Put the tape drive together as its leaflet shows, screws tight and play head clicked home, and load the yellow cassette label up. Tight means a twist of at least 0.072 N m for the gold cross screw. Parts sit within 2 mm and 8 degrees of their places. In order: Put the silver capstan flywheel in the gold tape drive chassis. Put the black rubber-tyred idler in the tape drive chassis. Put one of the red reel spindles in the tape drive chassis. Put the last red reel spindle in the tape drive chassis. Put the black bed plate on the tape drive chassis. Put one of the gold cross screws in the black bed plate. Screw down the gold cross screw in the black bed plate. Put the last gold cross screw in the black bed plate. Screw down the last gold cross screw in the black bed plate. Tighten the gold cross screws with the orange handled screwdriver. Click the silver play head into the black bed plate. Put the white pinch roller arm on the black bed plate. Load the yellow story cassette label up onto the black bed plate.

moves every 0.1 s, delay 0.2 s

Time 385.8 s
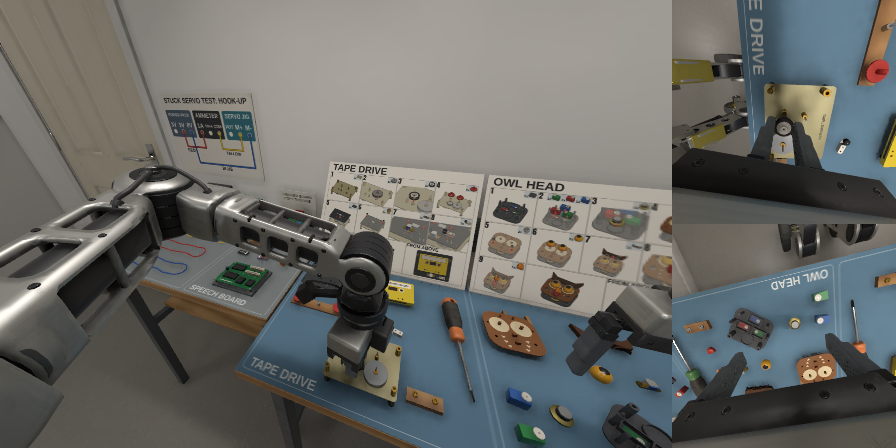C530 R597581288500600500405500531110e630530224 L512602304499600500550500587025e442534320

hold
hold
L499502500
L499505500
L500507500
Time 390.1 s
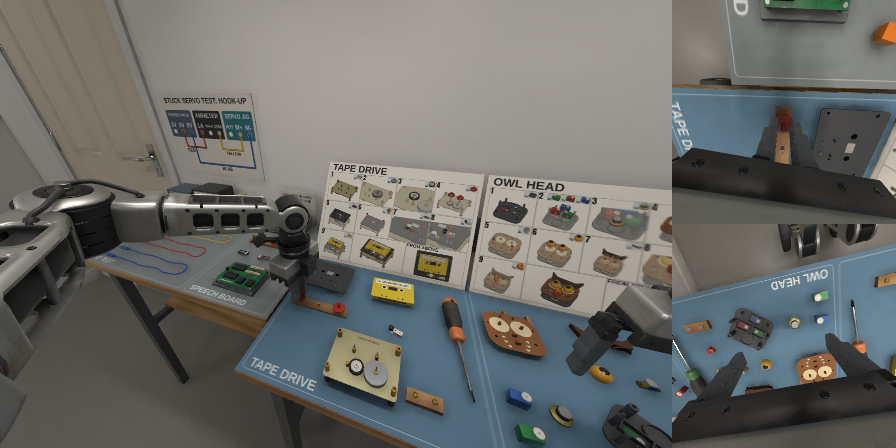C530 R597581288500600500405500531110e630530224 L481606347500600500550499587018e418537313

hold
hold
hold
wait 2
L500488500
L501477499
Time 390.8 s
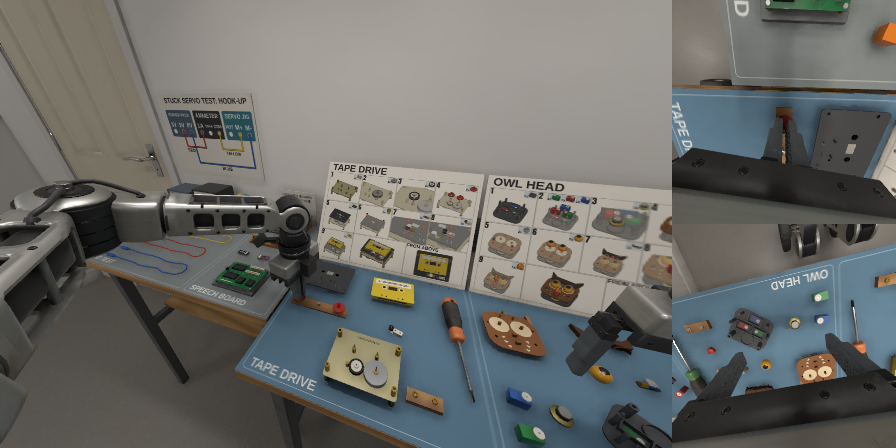C530 R597581288500600500405500531110e630530224 L481606347499600500550500587006e418537313

L505470494
L510470488
L520479477
L528491468e515492506
L532499463e518493507
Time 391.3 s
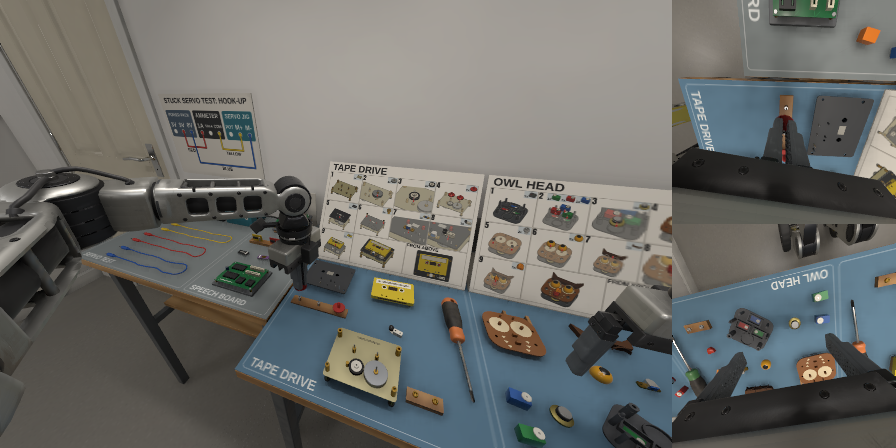C530 R597581288500600500405500531110e630530224 L484593343500600501550499587006e419532314

L533500462
L533500463
L532500463
L530503465
L527505469
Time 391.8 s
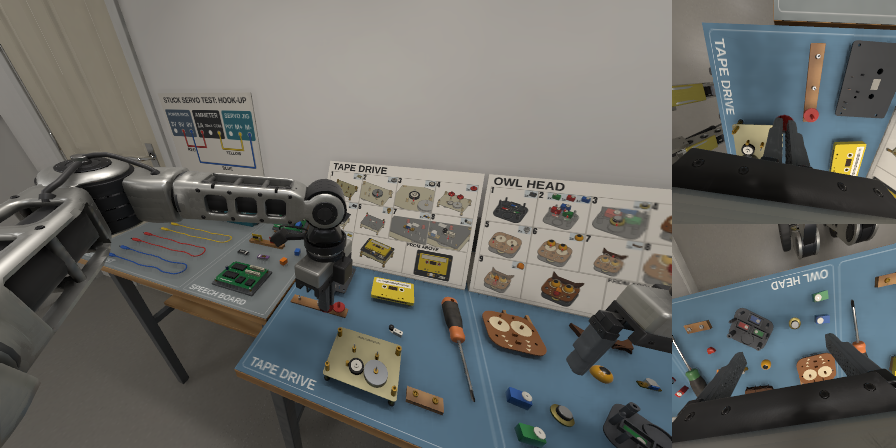C530 R597581288500600500405500531110e630530224 L502592323499600501550500587006e432530318

L517510481
L507514492
L501511498
hold
hold
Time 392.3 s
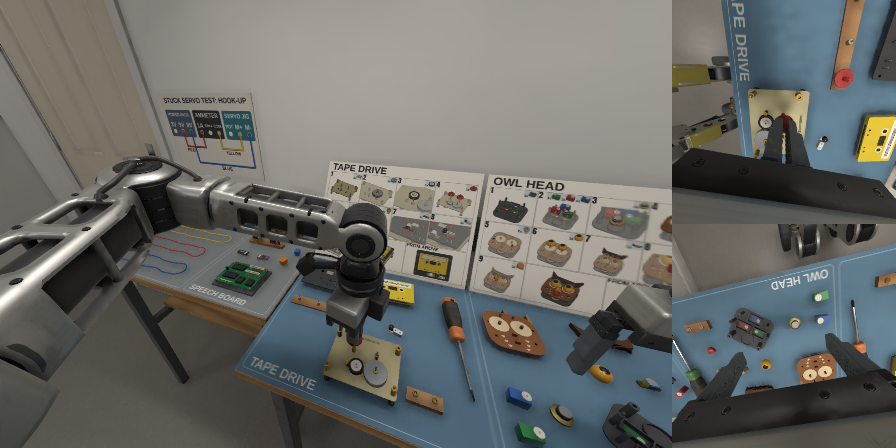C530 R597581288500600500405500531110e630530224 L511597312499600500550500587006e441532320

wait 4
L500501500
L500503500
hold
hold
hold
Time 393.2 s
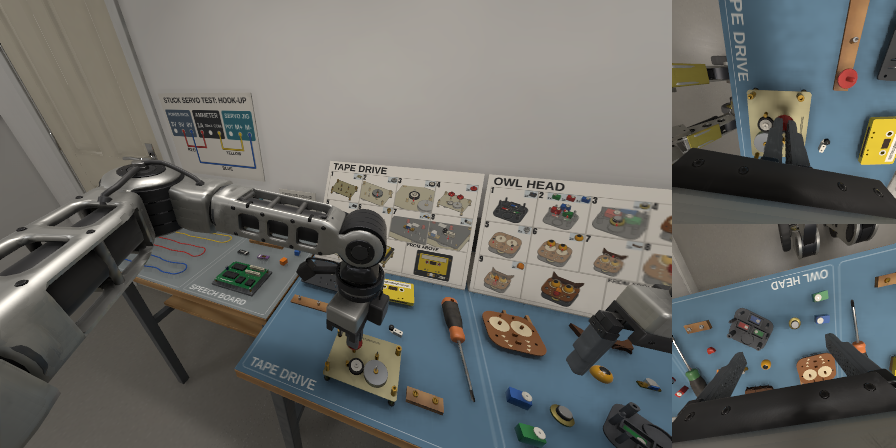C530 R597581288500600500405500531110e630530224 L511598312499600501550500587006e441533320

L500503500
L500506500e503498500
L500507500e503498500
L500506500e502501500
L500504500e501503500
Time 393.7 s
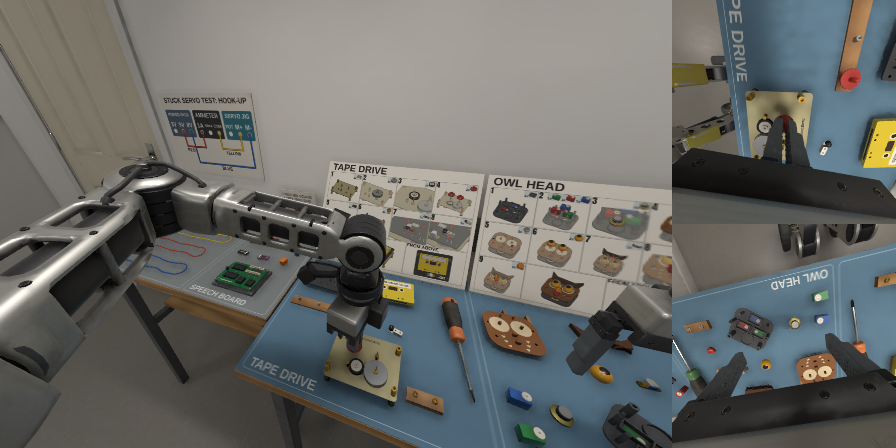C530 R597581288500600500405500531110e630530224 L511600312499600500550500587006e441532320

Le501501500
hold
hold
L500500500500500500514
L500500500500500500507
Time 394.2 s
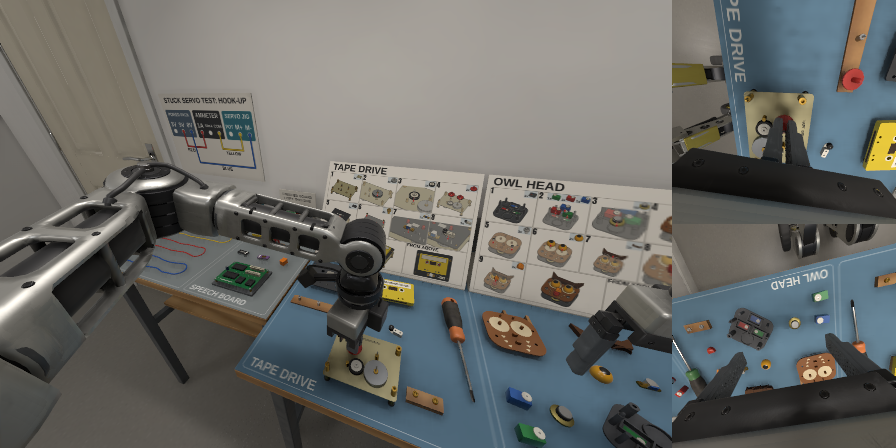C530 R597581288500600500405500531110e630530224 L511601312499600500550500587006e441533320

hold
hold
L500498500
L500490501
L499482503
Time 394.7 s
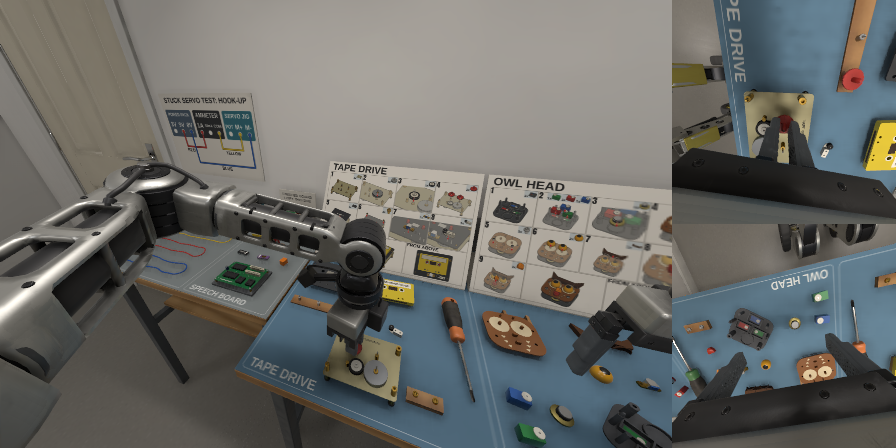C530 R597581288500600500405500531110e630530224 L511600312499600500550500587013e441533320

L496482515500500500504
L493487528500500500503
L491493538
L490499543
L489503542
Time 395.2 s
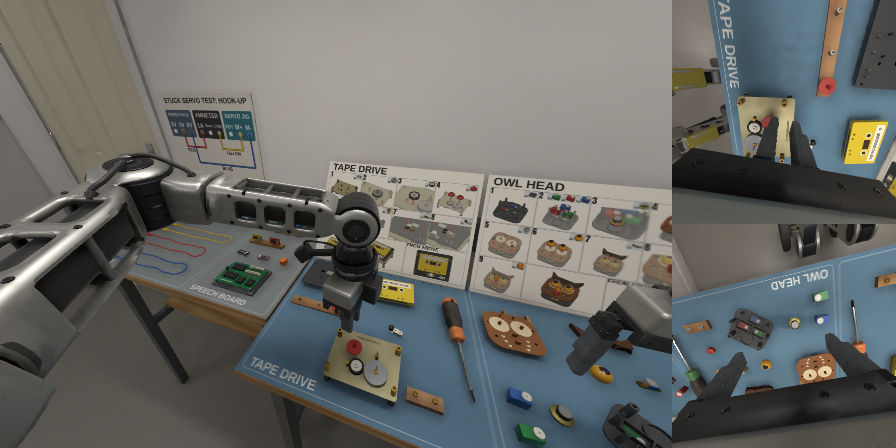C530 R597581288500600500405500531110e630530224 L509593323500600500550500587016e437530319

L490506537500500499500
L494510524500500499505
L498513510
L500510502500500500496
hold
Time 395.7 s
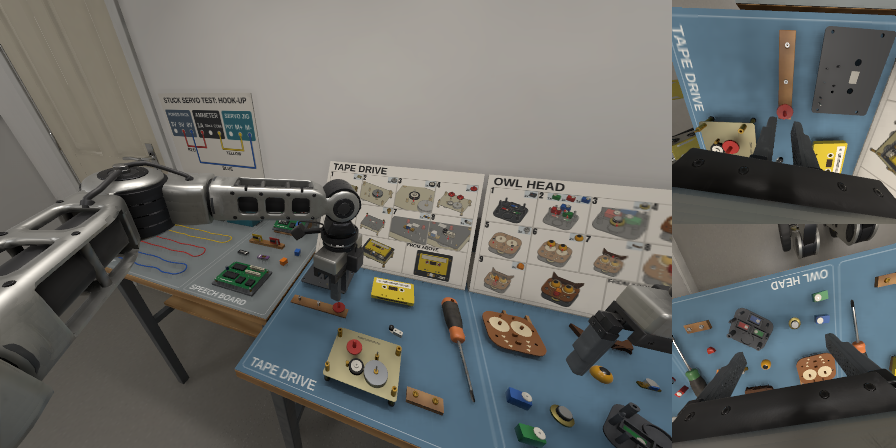C530 R597581288500600500405500531110e630530224 L504597338500600500550500586021e435534319

hold
hold
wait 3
L500508500501500501500e501499500
L500517500
L500518500
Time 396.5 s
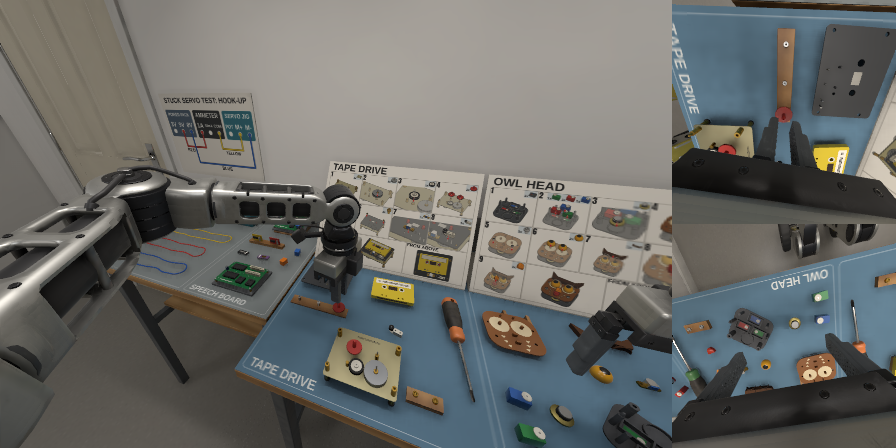C530 R597581288500600500405500531110e630530224 L504599339500600500550500587017e436534319

L499515500
L499509500
L500503500
hold
L500500500500500500483
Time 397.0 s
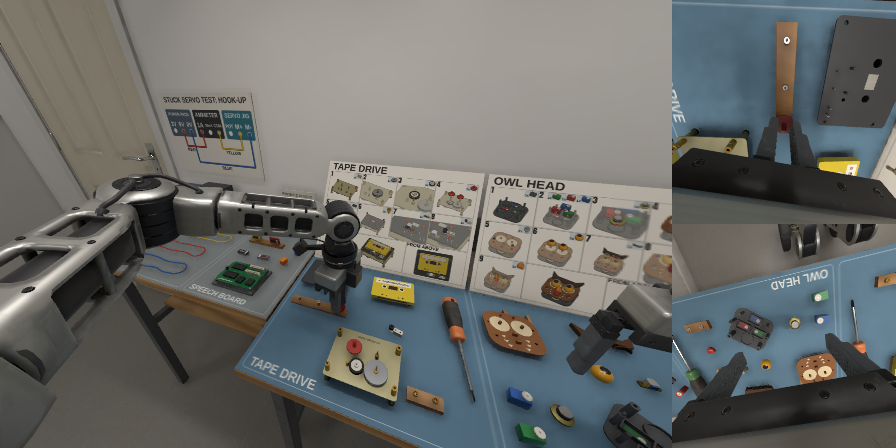C530 R597580288500600500405500531110e630530224 L504605339500600500550500587017e436537320

hold
hold
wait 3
L500489500
L501478499
L503470494
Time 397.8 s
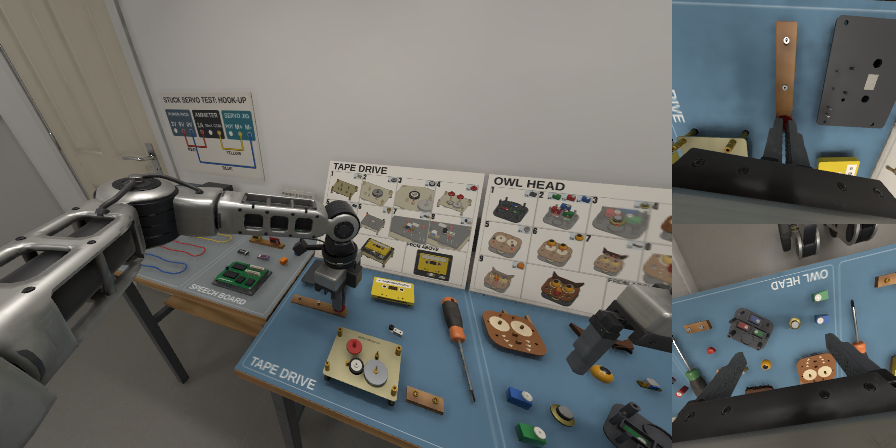C530 R597581288500600500405500531110e630530224 L504605339499600500550500587006e436536320

L507470487
L514479475e507486500
L520491463
L523498458
L523500458
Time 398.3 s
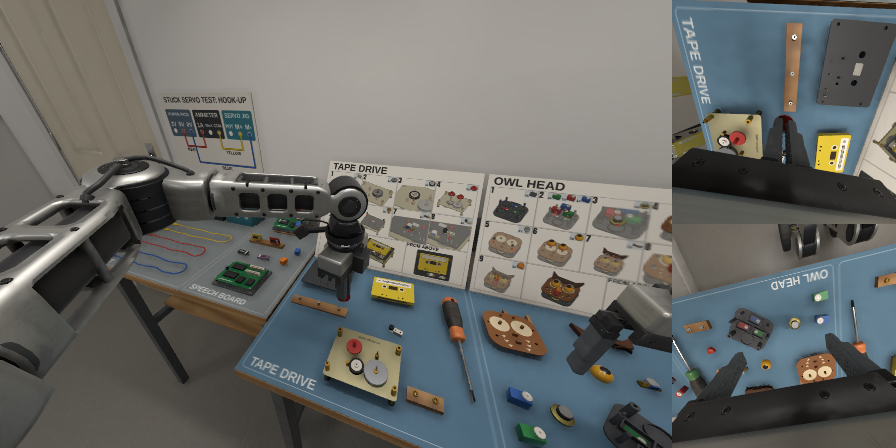C530 R597580288500600500405500531110e630530224 L509592330500600501550499587006e439530320

L522502460
L519505464
L512510477
L505514491
L502510498
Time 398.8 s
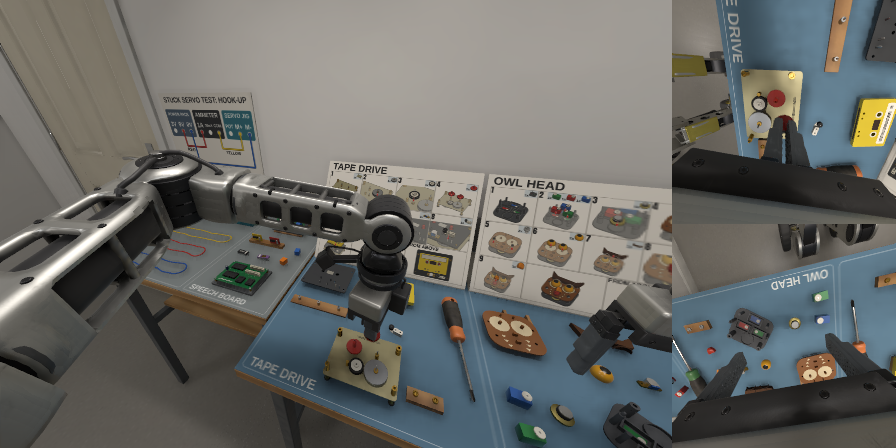C530 R597580288500600500405500531110e630530224 L520593310499600501550500587006e450530321

hold
L500500500
hold
hold
hold
hold
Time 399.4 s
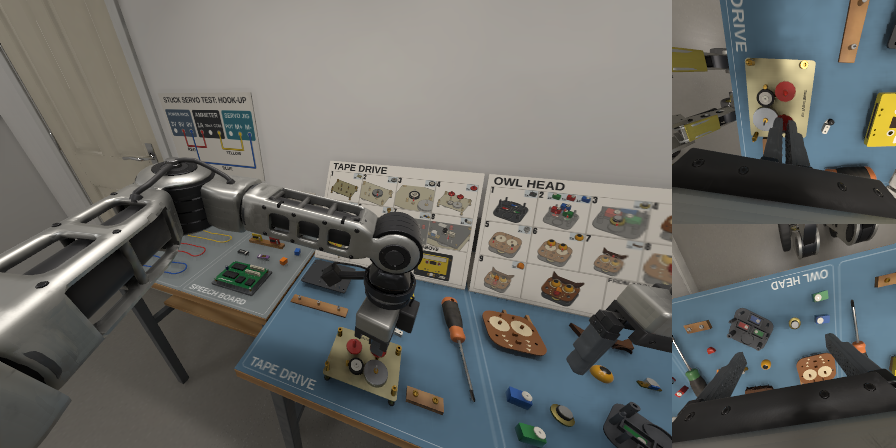C530 R597580288500600500405500531110e630530224 L521596308500600500550500587006e451532321

L500502501
L499503501
L499503500
hold
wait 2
L501502500
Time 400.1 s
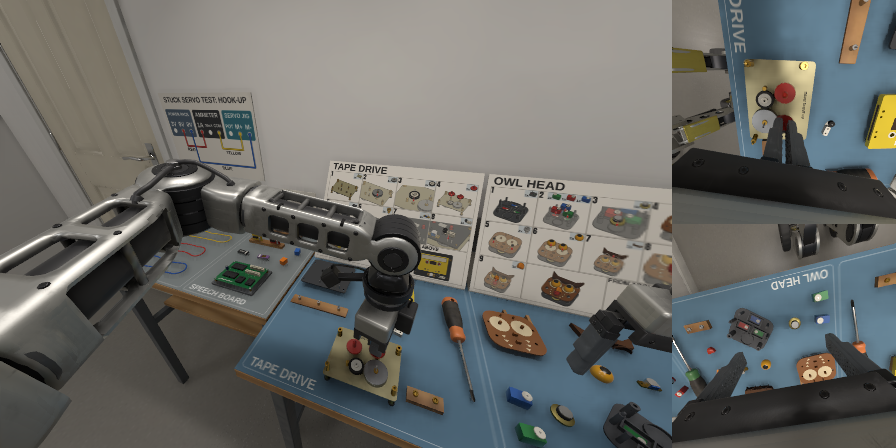C530 R597580288500600500405500531110e630530224 L521597309500600500550500587006e451532321

L501505500e503499500
L500507500
L500507500
hold
L500501500
hold
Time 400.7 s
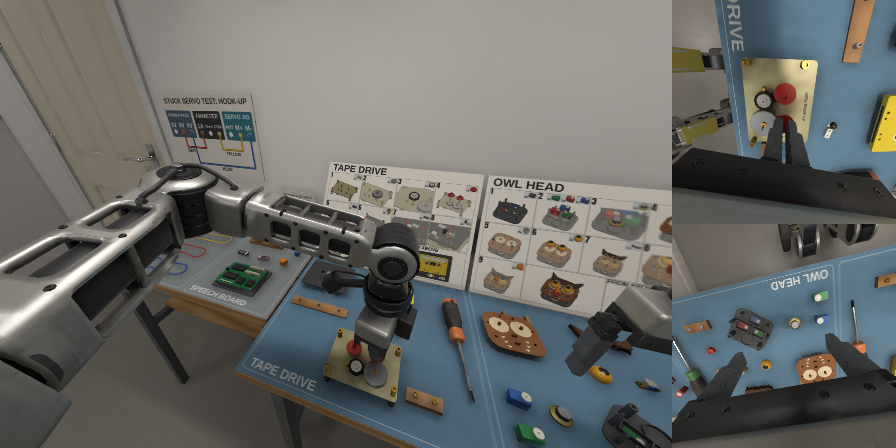C530 R597581288500600500405500531110e630530224 L521601308500600500550500587006e451533321

hold
L500500500500500500515
L500500500500500500507
hold
hold
L500494501
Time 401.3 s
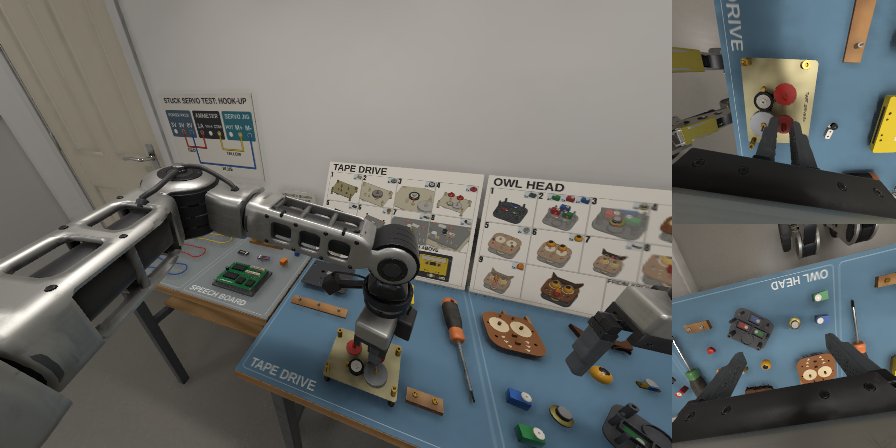C530 R597581288500600500405500531110e630530224 L521601308500600500550500587013e451533321

L500483501
L496480510500499500514
L490485526500498500500
L485492539500497500526
L482497545500497500500
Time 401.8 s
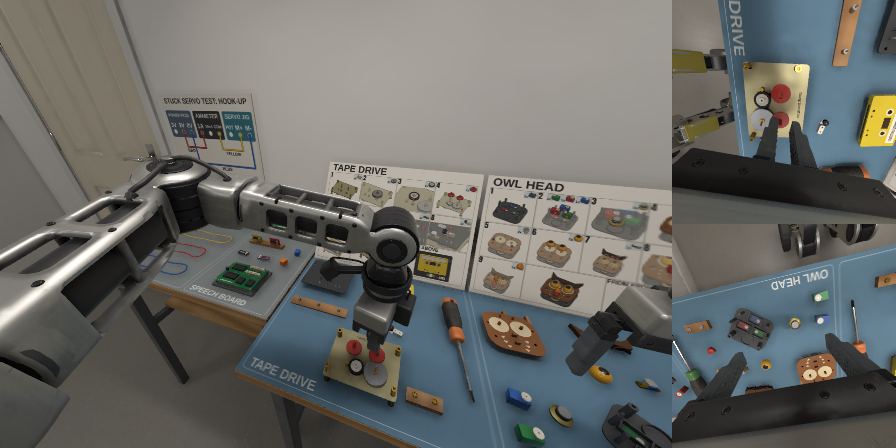C530 R597581288500600500405500531110e630530224 L519594314499600501549500587027e448531321

L481500547500496500516
L481501548500496500500e486499498
L481501548500496500516
L482500548500496500500
L481500547501496500516
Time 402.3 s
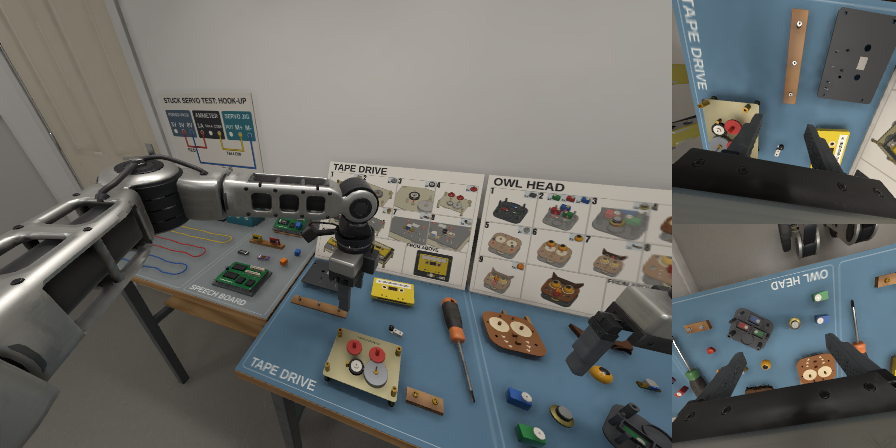C530 R597581288500600500405500531110e630530224 L509593339500600500543500590075e440531320

L481500547501496500500
L483503544501496500510
L486509537500497500500
L491515525500498500500
L496518512
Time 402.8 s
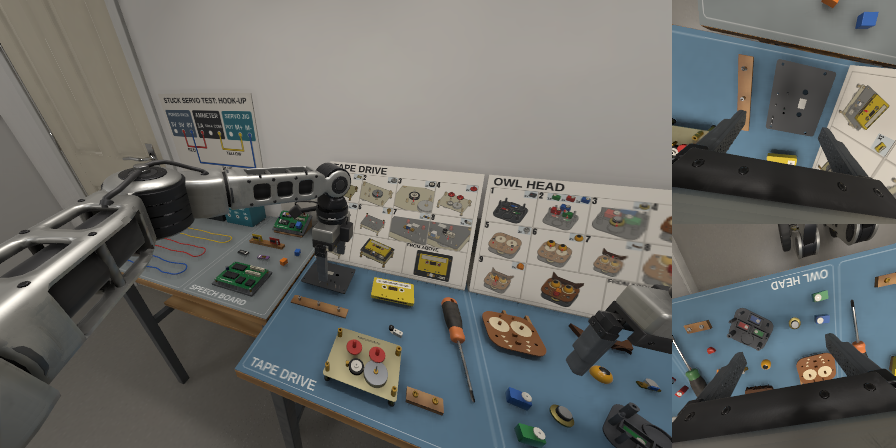C530 R597581288500600500405500531110e630530224 L499595363500600499536501593101e441535320

L499515503
L500507501
hold
hold
hold
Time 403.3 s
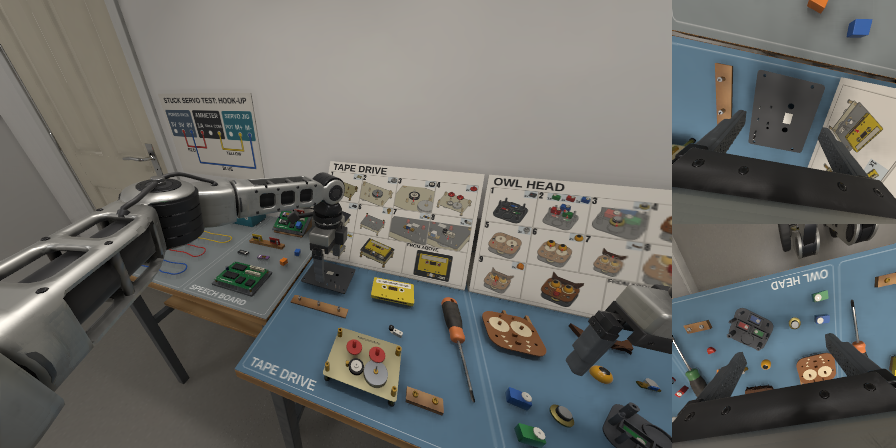C530 R597581288500600500405500531110e630530224 L498601367500600500536500593101e443538321

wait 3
L500509499e499500499
L500517498
L500519498
L500516499
L500509500
L500503500
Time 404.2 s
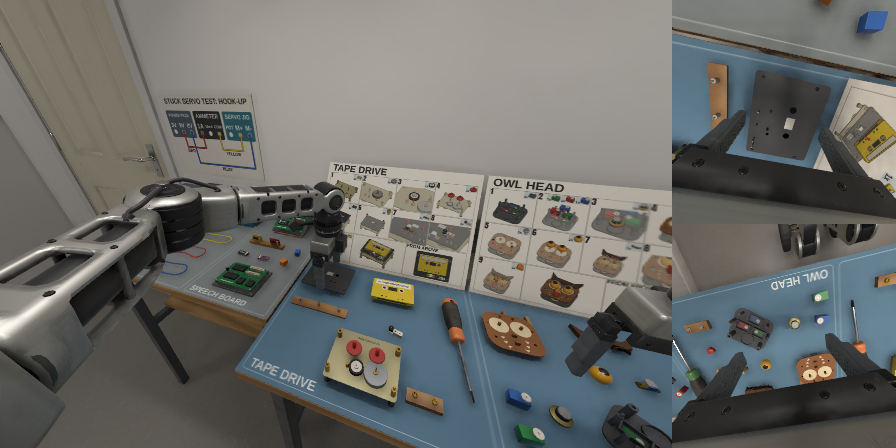C530 R597581288500600500405500531110e630531224 L498608366500600500535500593101e443541321

hold
L500500500500500500460
L500500500500500500460
L500500500500500500490
L500500500500500500490
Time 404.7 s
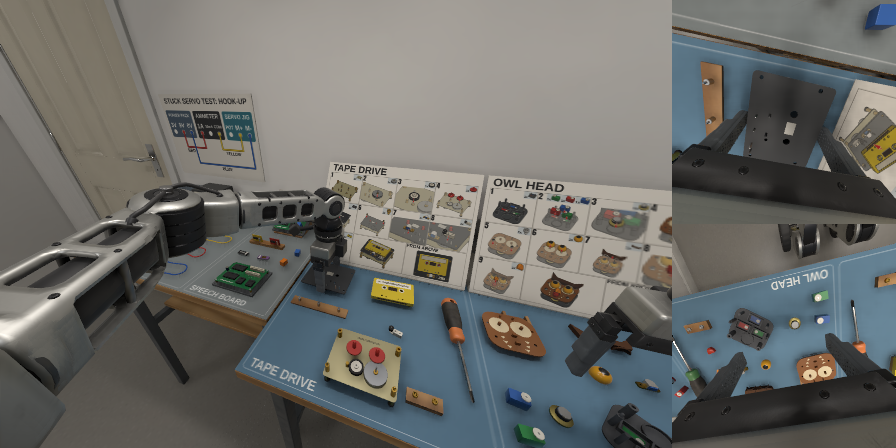C530 R597581288500600500405500531110e630531224 L498609366500600500535500593095e443541321

L500500500500500500490
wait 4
L500487500
L500474499
L502466494
L506466486500499500500
L512476471e492485498
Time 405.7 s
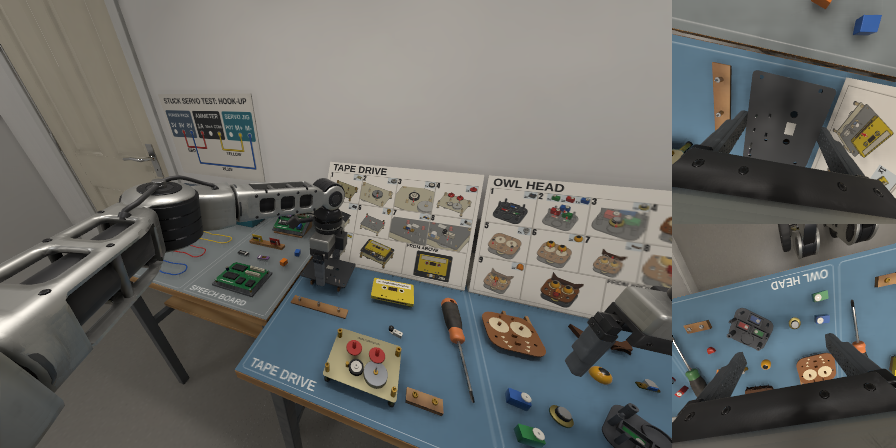C530 R597581288500600500405500531110e630531224 L498600365500600500535500594095e442537321

L517488458e493488498
L520495452e498492499
L521497451499499500500e502496500
L520498451e504495500
L520498451
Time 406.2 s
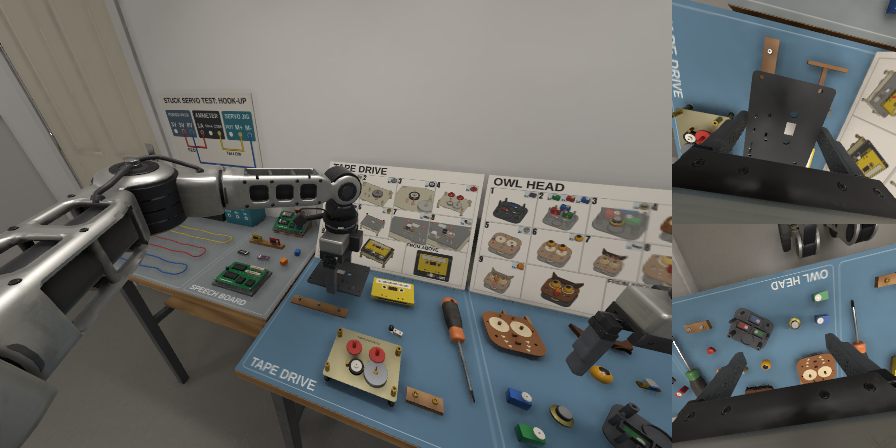C530 R597581288500600500405500531110e630530224 L507592343500600500534500594095e439531320

L520498452
L518499456500499500500
L512506470
L506512486499500500500
L502510496
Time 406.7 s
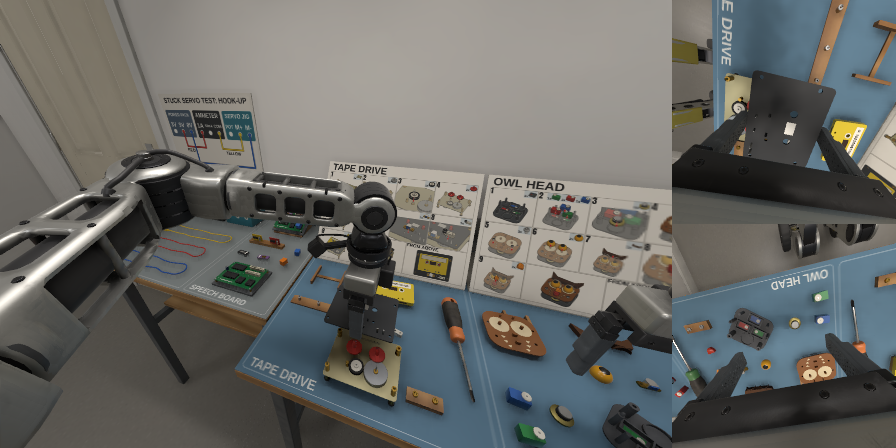C530 R597581288500600500405500531110e630530224 L517592320500600501533499594095e445530320

hold
hold
L500500500
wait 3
L498500491
L497501481
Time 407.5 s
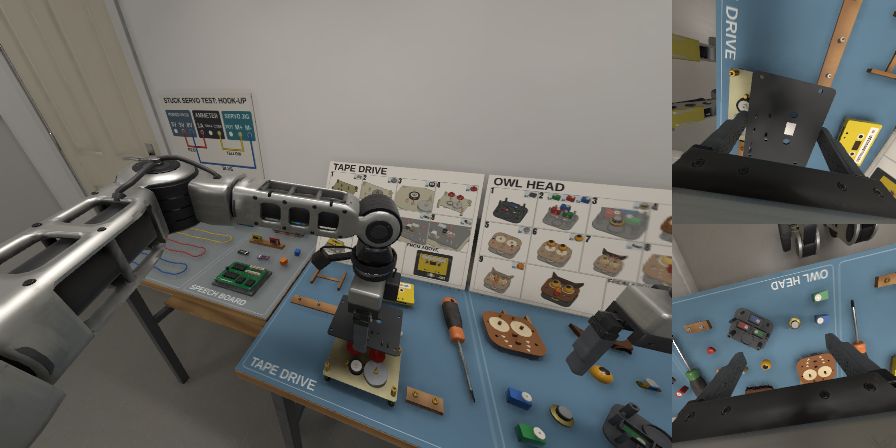C530 R597581288500600500405500531110e630530224 L517595319500600500533500594095e446531321

L496501476
L496502477e498498500
L497505485e500498500
L499508493500500500500
hold
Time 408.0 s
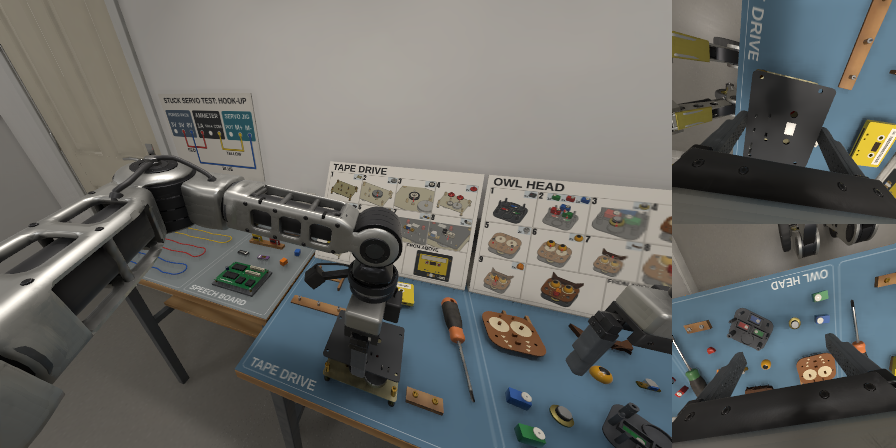C530 R597581288500600500405500531110e630530224 L515596309500600500533500594095e445531321

L500502500
L500500500
hold
L500500500
L500502500
L500505500
L500506500
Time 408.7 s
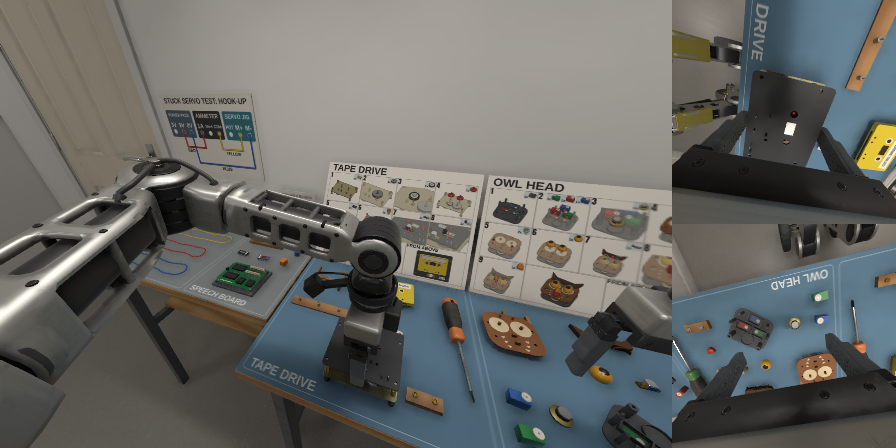C530 R597581288500600500405500531110e630530224 L516598308500600500533500594095e445532321

L500506500
L500506500
L500506500
hold
L500501500
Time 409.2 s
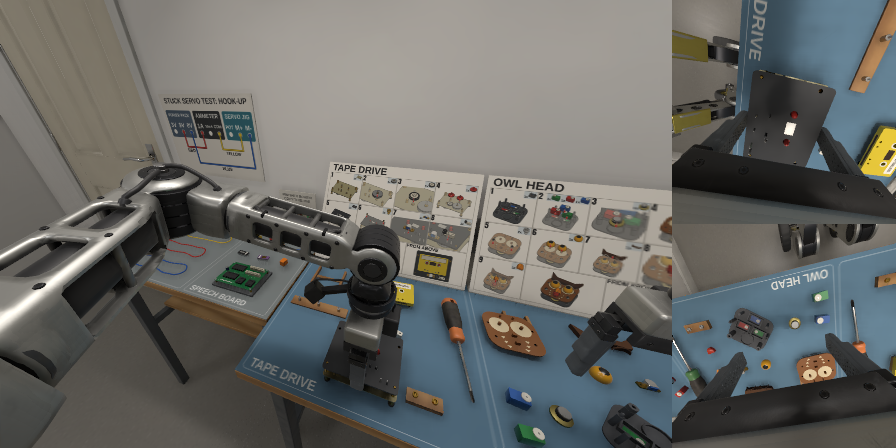C530 R597581288500600500405500531110e630530224 L515602308500600500533500594095e446534321

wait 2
R489502501500490500492 L500501500500499500514
R477505503500478500475 L500499500500499500507
R463508506500466500500 L499488501
R453510507500456500483e491497534 L496477502
R448510507500452500500e487494539 L482477508
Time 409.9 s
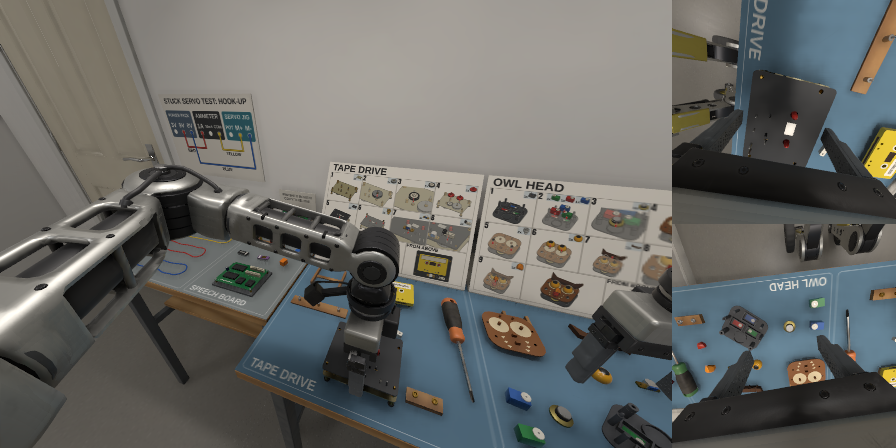C530 R590583288500600500400500509085e629530230 L515601308500600500532500595102e445533321

R447510507500451500483 L467481515
R447510508500450500500 L457486519
R447511508500450501483 L454490521e453497486
R447511508500450501500 L453491521e452496482
R448511507500451500487 L453491521
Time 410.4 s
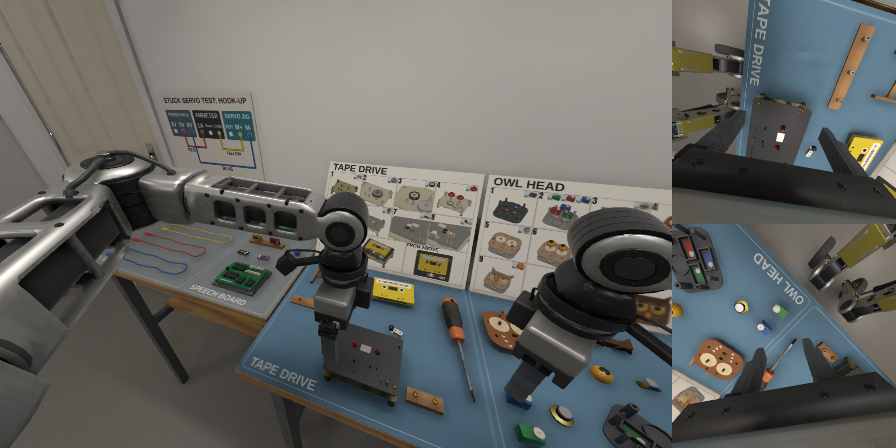C530 R561588292501600500433500426038e619529254 L500590315501600500532500595102e426529316

R453512506500456500500 L453492521
R460514506500463501500 L453491522
R476518504500477501500 L453491522
R490519501501490500500e493508507 L453491521
R498512500e498503502 L454491521
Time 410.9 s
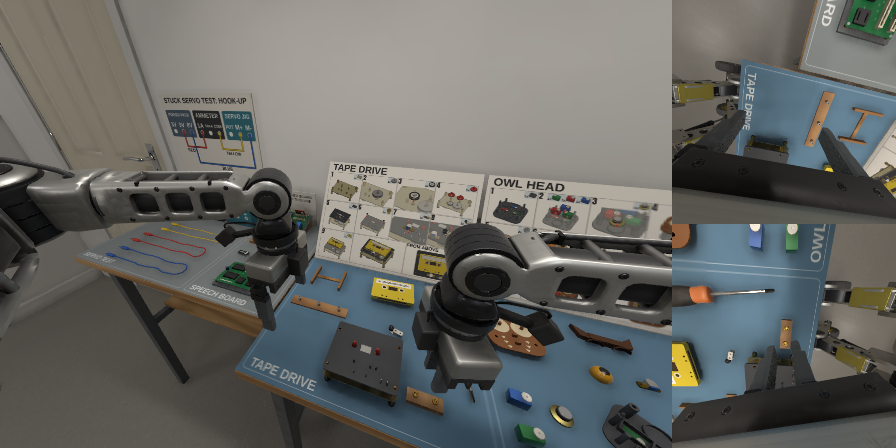C530 R536595296500600499507499400021e603534271 L474586327501600500532500595102e404531303

L456492520
L464494516
R501500500 L474495511
L487497506
L496499502
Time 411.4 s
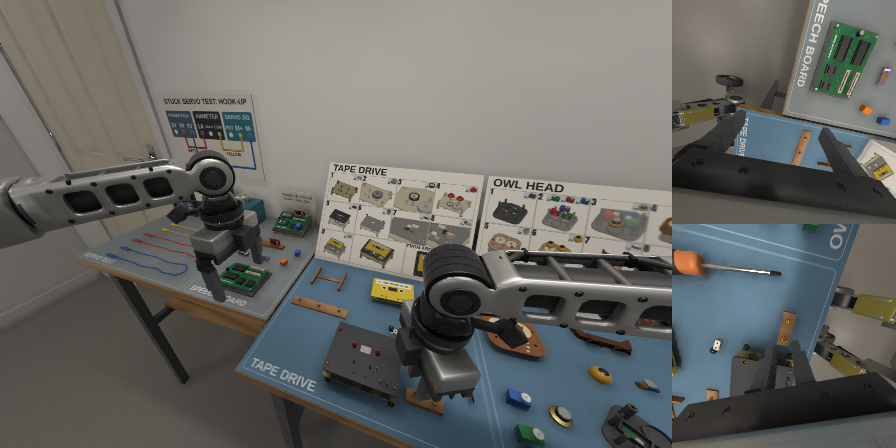C530 R535600296500600500512500401021e603535272 L452582336501600500532500595102e393533293

hold
hold
R500509500
R500518500499500501500
R500519500
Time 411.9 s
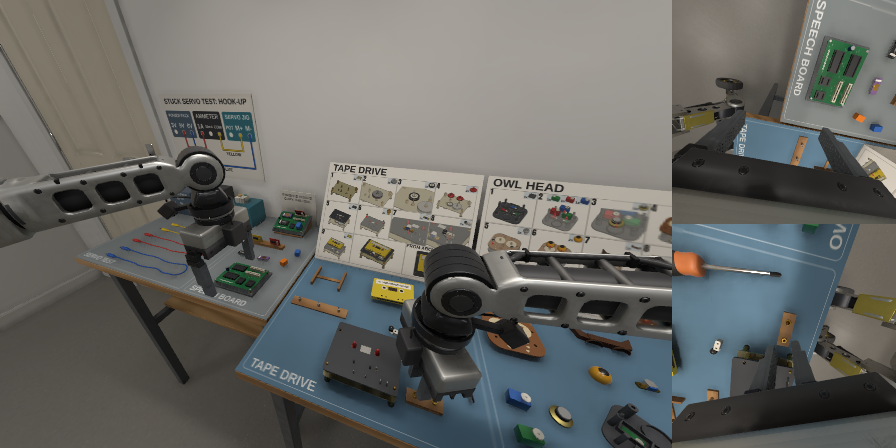C530 R535602296500600500512500401021e603536272 L450581337500600500532500595102e393533293

R500515500
R499509500
hold
hold
R501500500500500500479
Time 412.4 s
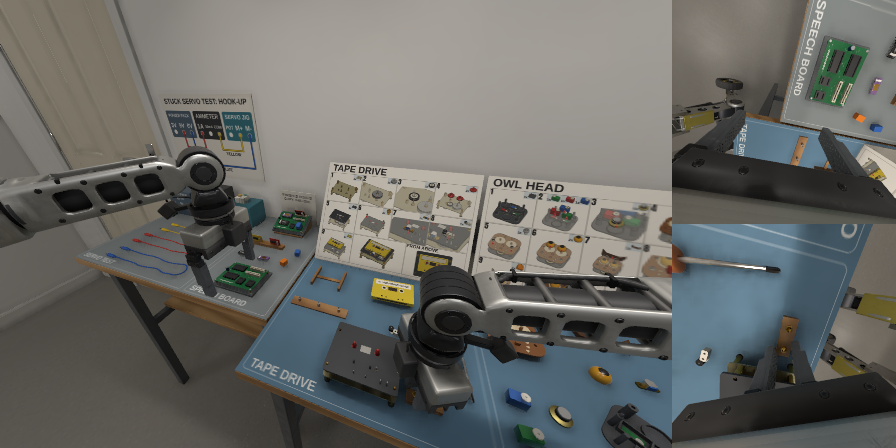C530 R535608296499600499512499401021e602540272 L450582337500600500532500595102e393533293

hold
R500500500
hold
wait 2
R500487500
R500474500
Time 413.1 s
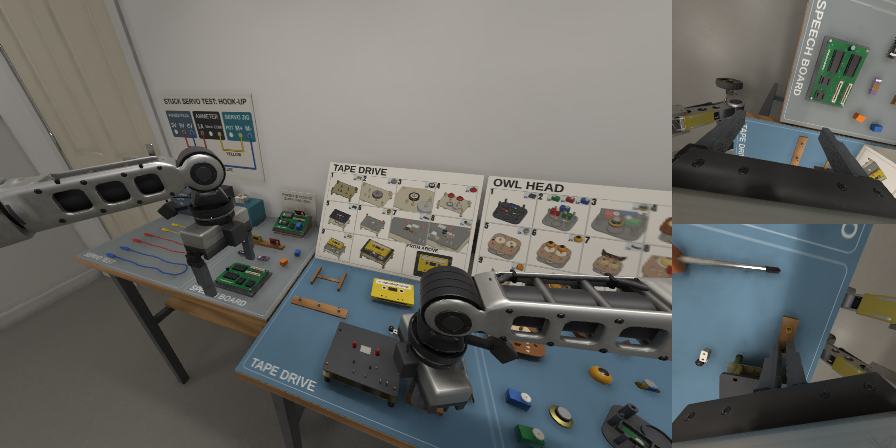C530 R535608296499600499512499401008e602540272 L450582337500600500532500595102e393533293

R498466501500497500500
R496466503500491500500e496478501
R489475509500477499500
R482487514500463500500
R479496517500455500500 L500500501
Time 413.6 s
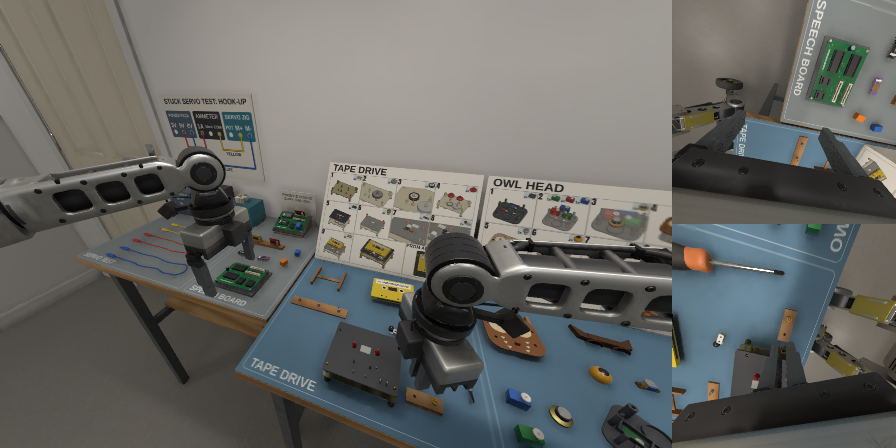C530 R534593297500600500522500403008e600531273 L450581337500600500532500595102e393533293

R478500518500451500500
R477500519500450500500
R476500519500449500500e474501513
R476500519501449500500e473500512
R476500519501450501500e475502510
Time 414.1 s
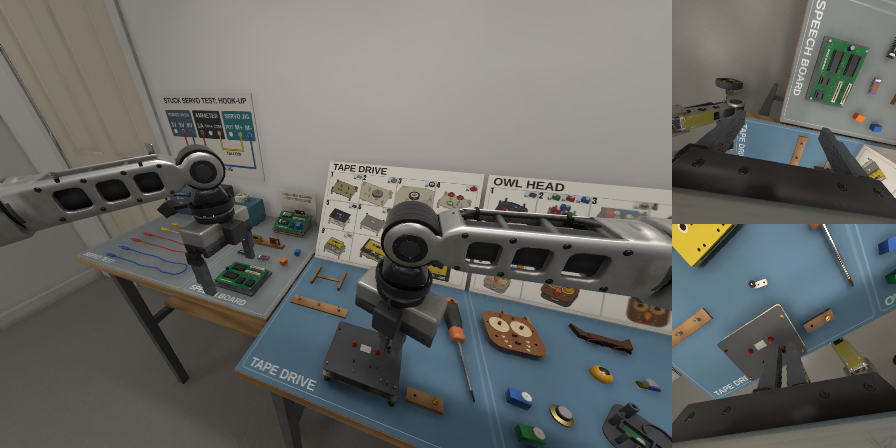C530 R522591306500600499589499455008e587533281 L450581338500600500532500595102e393533293

R477500519500450501500e474503509
R477500519500450500500e473503508
R478502517501452500500e474505507
R481505515501458500500e477505505
R488512510500474500500
